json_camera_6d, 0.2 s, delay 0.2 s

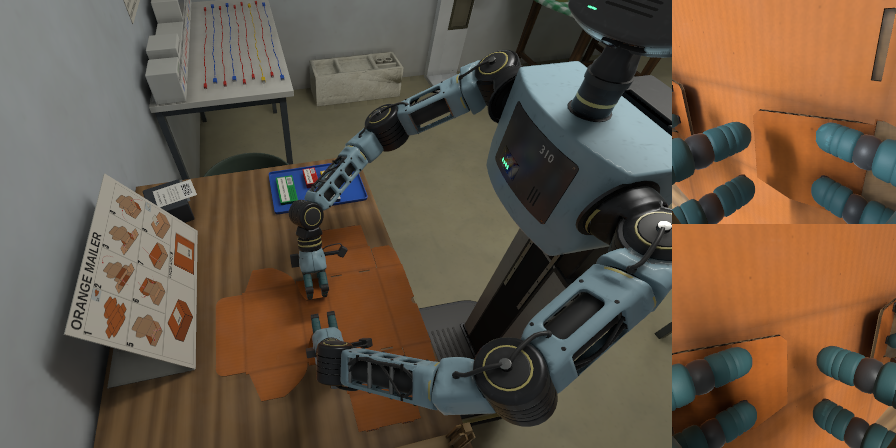R -49 188 991, 11 96 27, 16 26 -95, 33, tips 19 -24 109, 19 25 109, -19 25 109, -19 -24 109. L -25 277 917, -10 11 99, 15 98 -10, 33, tips 19 24 110, 19 -25 109, -19 -25 109, -19 25 109. Base. Camera 897, 0 -65 -76
{"right": {"position": [-0.049, 0.188, 0.991], "rotation": [0.982, -0.144, 0.124, 0.158, 0.256, -0.954], "gripper": 0.033, "thumb": [0.019, -0.024, 0.109], "index": [0.019, 0.025, 0.109], "middle": [-0.019, 0.025, 0.109], "ring": [-0.019, -0.024, 0.109]}, "left": {"position": [-0.025, 0.277, 0.917], "rotation": [0.983, -0.142, 0.120, 0.154, 0.983, -0.096], "gripper": 0.033, "thumb": [0.019, 0.024, 0.110], "index": [0.019, -0.025, 0.109], "middle": [-0.019, -0.025, 0.109], "ring": [-0.019, 0.025, 0.109]}, "base": [0.000, 0.000, 0.000]}

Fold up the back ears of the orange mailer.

{"right": {"position": [-0.041, 0.111, 0.982], "rotation": [0.982, -0.145, 0.122, 0.168, 0.371, -0.913], "gripper": 0.034, "thumb": [0.019, -0.025, 0.109], "index": [0.019, 0.025, 0.109], "middle": [-0.019, 0.025, 0.109], "ring": [-0.019, -0.024, 0.109]}, "left": {"position": [0.001, 0.275, 0.844], "rotation": [0.982, -0.141, 0.122, 0.165, 0.963, -0.214], "gripper": 0.034, "thumb": [0.019, 0.025, 0.109], "index": [0.019, -0.025, 0.109], "middle": [-0.019, -0.025, 0.109], "ring": [-0.019, 0.025, 0.110]}, "base": [0.000, 0.000, 0.000]}
